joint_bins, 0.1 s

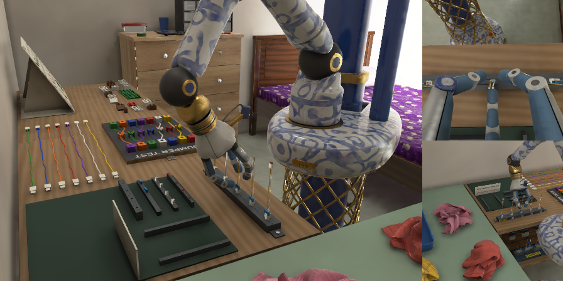R joints 24 41 10 103 3 68 -43, 395 -57 59, -46 29 -84, 82 50 -28, 26, tips 0 -19 146, 17 9 147, -21 12 149. Torso joints 480. Camera 1073 298 430, -79 -50 -36, -54 84 1

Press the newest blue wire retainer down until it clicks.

129 131 127 118 126 131 126 40 128 130 128 126 127 128 133 125 127 128
